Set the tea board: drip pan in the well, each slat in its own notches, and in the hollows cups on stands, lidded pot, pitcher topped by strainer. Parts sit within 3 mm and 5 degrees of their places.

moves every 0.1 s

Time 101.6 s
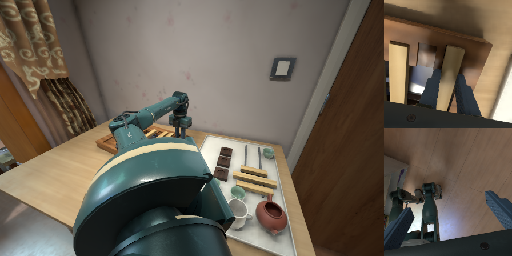C529 R597542166499600500527500404110e545503114 L486605413497600496588500452023e450556350 E575529

L500503500502500499500
L500503499502500499500
hold
L500502500
hold
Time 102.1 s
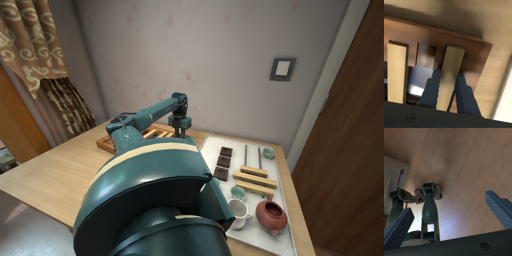C529 R597542166499600500527500404110e545503114 L486606412499600498588500452023e448557348 E575529

hold
L500501500499500500510
L500501500499500500505
L500501500
hold
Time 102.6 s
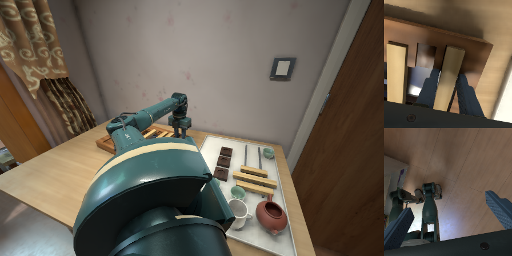C529 R597542166499600500527500404110e545503114 L486606412499600498588500452028e448557349 E575529

L500499500
L500492500
L502486499500500500506
L512486493501503500500
L524491486501507500500e502502501
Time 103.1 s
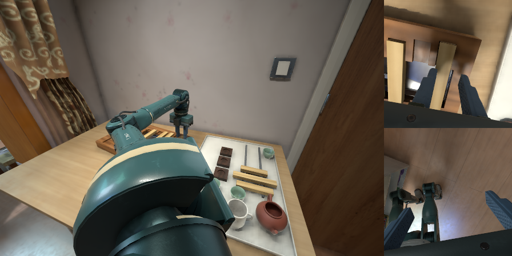C529 R597542166499600500527500404110e545503114 L490601410499600499586500449034e448556349 E575529

L536495478500510500500e505502503
L545497474500512500500e508500505
L548498471500514500500
L548499471500515500500
L548500472499516500500
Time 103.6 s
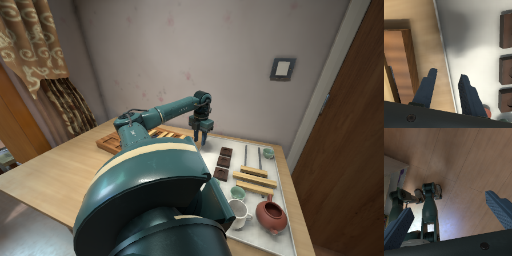C529 R597543166499600500527500404110e545503114 L511601397498600500573502432034e453555352 E575529

L549500472499516499500
L548500472500516499500
L548500471500517500500
L549500471500518499500
L549500472500517499500
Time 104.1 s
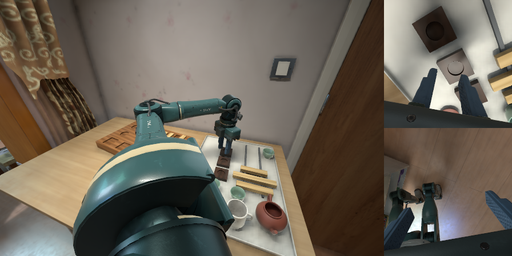C529 R597543166499600500527500404110e545503114 L540601380498600500545501411034e466549358 E575529

L549500471500518499500
L549500471500518500500
L549500472500518500500
L549500472500518499500e545483502
L549500472500518499500e546483499
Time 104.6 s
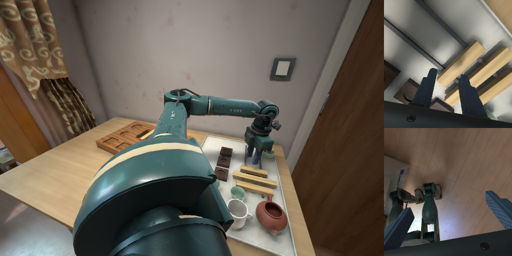C529 R597543166499600500527500404110e545503114 L564601366498600501517501401034e489540362 E575529

L549499472500518499500e547486496
L549501471500517499500
L549501472500517499500
L549501472500517499500
L549500471499516499500
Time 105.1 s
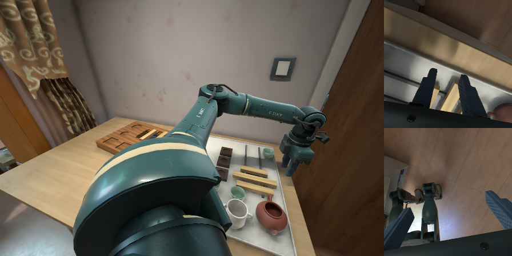C529 R597542166499600500527500404110e545503114 L593601348499600501481501402034e516535357 E575529

L548500472500516500500
L548500472500515500500
L548500472500514499500
L547500473500513499500
L541500477500511499500
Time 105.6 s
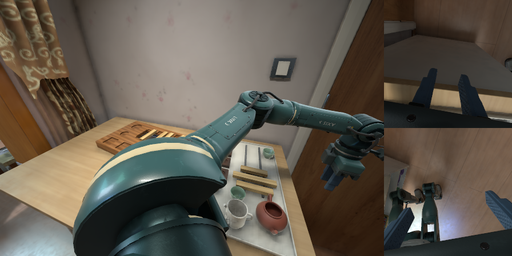C529 R597542166499600500527500404110e545503114 L616602334499600500458500409034e541537342 E575529

L532500482500509499500
L517500491
L506500497
hold
hold
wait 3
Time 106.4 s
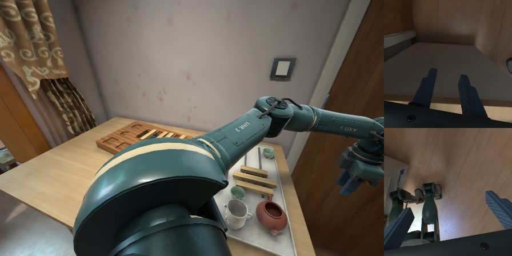C529 R597542166499600500527500404110e545503114 L624602329500600500451500413034e549538335 E575529

B499501501
B498502502
B497502503
B496503503
B495504504
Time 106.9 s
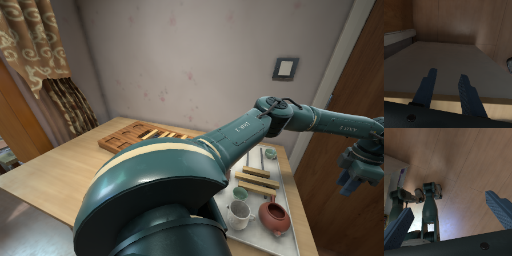C529 R597543166499600500527500404110e545503114 L624602329500600500451500413034e549538335 E575529

B494504504
B493505505
B493506506
B493506507
B492506507
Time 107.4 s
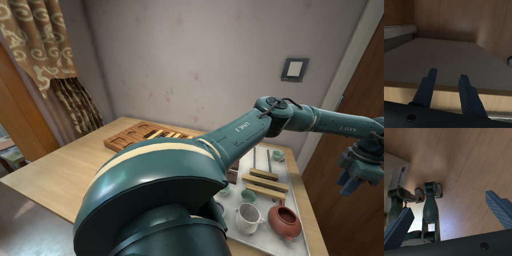C529 R597542166499600500527500404110e545503114 L624602329500600500451500413034e549538334 E575529

B491506506
B491506506
B492506507
B492506507
B492506507
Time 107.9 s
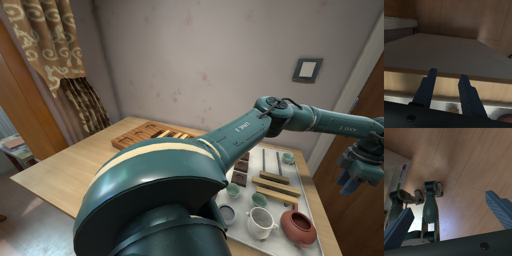C529 R597542166499600500527500404110e545503114 L624602329500600500451500413034e549538335 E575529

B493506506
B493506506
B494505505
B494504504
B495503504
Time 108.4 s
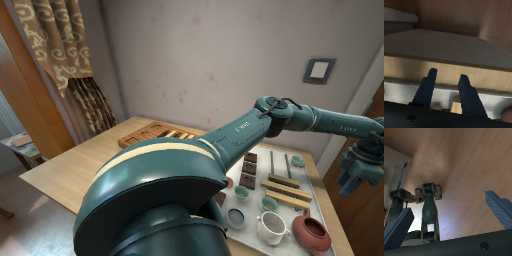C529 R597542166499600500527500404110e545503114 L624602329500600500451500413034e549538334 E575529

B496503503
B498502502
B499501501
B499501501
B493505505
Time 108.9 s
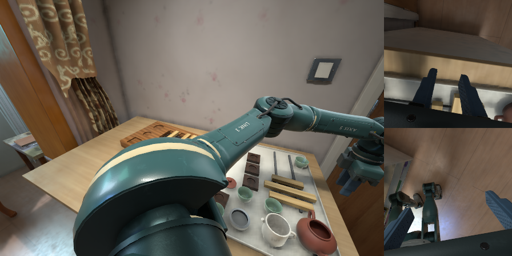C529 R597543166499600500527500404110e545503114 L624602329500600500451500413034e549538335 E575529

B483512513
B473520522
B467524527
B468524526
B476518519
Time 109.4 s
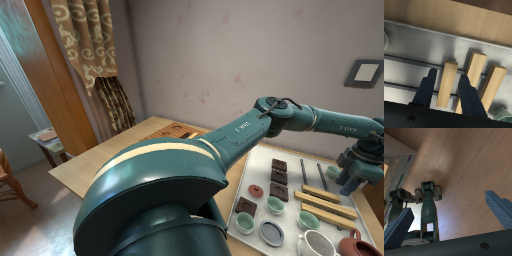C529 R597542166499600500527500404110e545503113 L624602329500600500451500413034e550538334 E575529

B487510510
hold
hold
hold
hold
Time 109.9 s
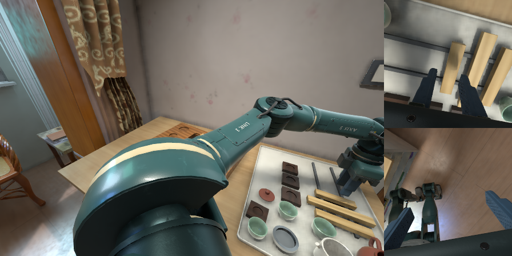C529 R597543166499600500527500404110e545503114 L624602329500600500451500413034e549538335 E575529

hold
hold
E499500
E487500
E462500
E432500
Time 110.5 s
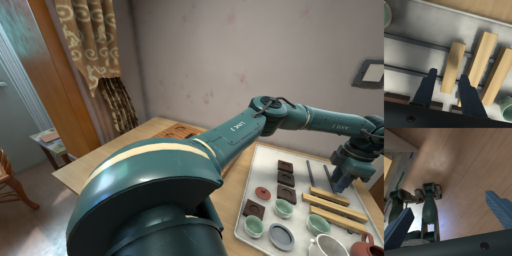C529 R600542171499600500531500405110e551503116 L619602335500600500455500411034e544538337 E572529

E413500
E416500
E440500
hold
hold
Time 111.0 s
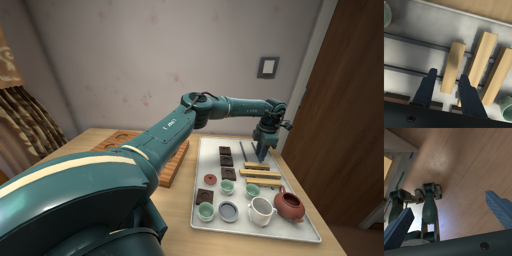C529 R614542211499600500564500423110e588503142 L572602371500600500491500400034e501538345 E550529

hold
hold
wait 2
L500505497
L500510495
L500509496
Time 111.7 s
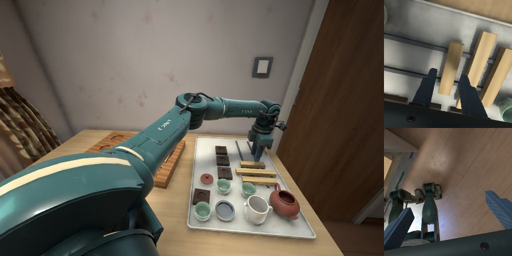C529 R614542213499600500565500424110e589503143 L570604371500600500492500400034e499539345 E550529

hold
hold
hold
L500509499
L500518498500500499500
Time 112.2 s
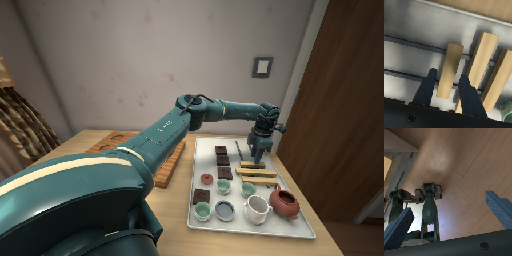C529 R614542213499600500565500424110e589503143 L570606371500600500492500400034e499540345 E550529

L500520498
L500515500
L500508500
hold
hold
L500500500500500500479
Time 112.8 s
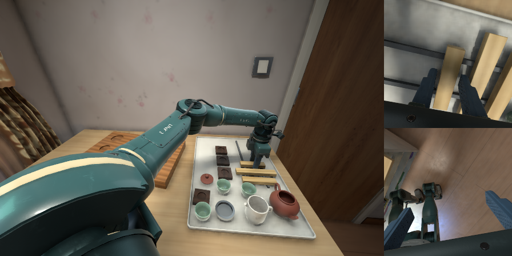C529 R614542213499600500565500424110e589503143 L570612370501600500492500400034e499543346 E550529

hold
hold
hold
L500498500
L500492500
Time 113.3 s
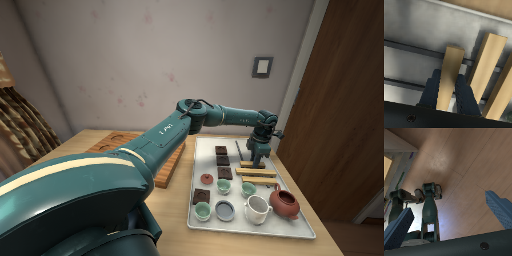C529 R614542213499600500565500424110e589503143 L570612370501600500492500400023e499543346 E550529

L498485500
L488484502500498500500
L475487505500495500500
L461490509499491500500
L452492510499488500500
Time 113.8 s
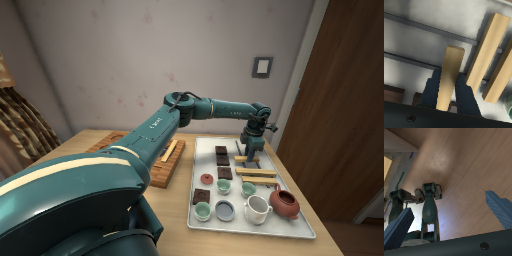C529 R614542213499600500565500424110e589503143 L560605372501600500500501400023e488539349 E550529

L447493512499487500500
L446494511500487500500
L447495511500486500500
L447495511500485499500
L446496512499484500500e453499495
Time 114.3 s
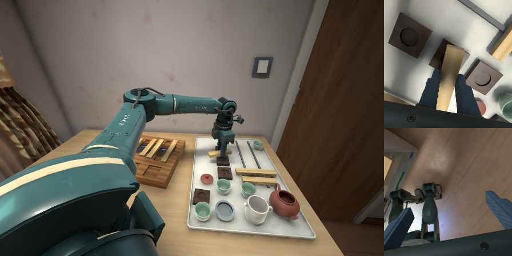C529 R614542213499600500565500424110e589503143 L534602378502600501523501403023e460537352 E550529

L446496512499484500500
L446496512500484500500
L447497512500484500500
L447497512500484500500
L447497511500484500500
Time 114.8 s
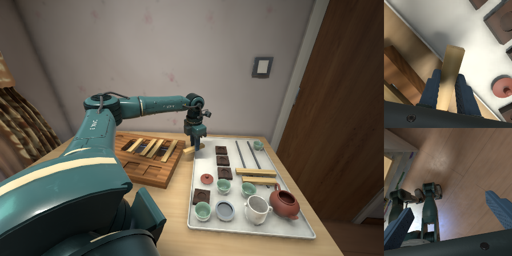C529 R614543213499600500565500424110e589503143 L505600385502600501551500414023e436540346 E550529

L446497512501483500500
L446497512501483500500
L446498512500484500500
L447498512500484500500
L447498512500484500500
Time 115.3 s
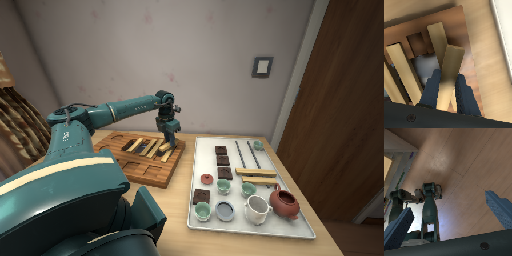C529 R614543213499600500565500424110e589503143 L473598392503600503576500436023e419546336 E550529

L447499512501484500500
L446499512501485500500e485511485
L446499512500485500500e488510488
L447500512500486500500e491509490
L446501513501486501500
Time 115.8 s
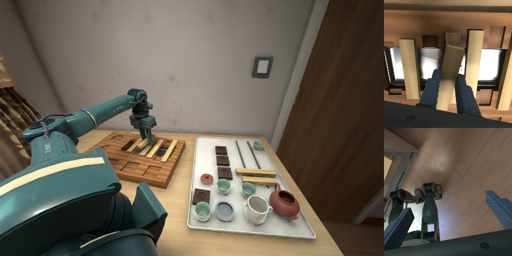C529 R614542213499600500565500424110e589503143 L447598398503600504590499457023e411551328 E550529

L447503512501487501500
L451504511501488501500
L464507508501492501500
L476508506500495501500
L489506503
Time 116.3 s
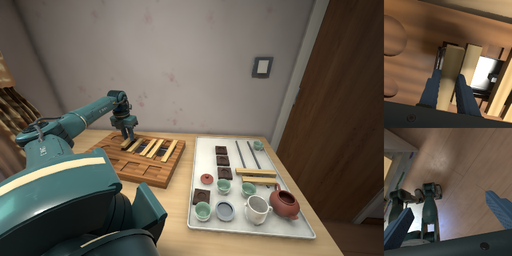C529 R614543213499600500565500424110e589503143 L422600404501600505597500477023e410551327 E550529

hold
L500500500501500500500
hold
hold
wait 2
L501500500
